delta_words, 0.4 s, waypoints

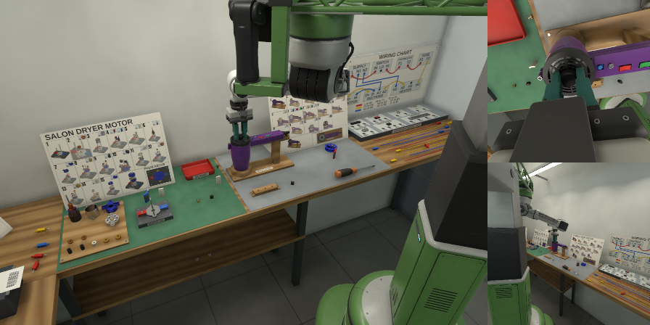R -34 606 1117, -1 100 0, 93 0 38, 24. Base. Camera 793, -2 55 84, 100 3 0

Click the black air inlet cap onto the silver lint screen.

R up 3 tipaway 0 open 12 B500500500
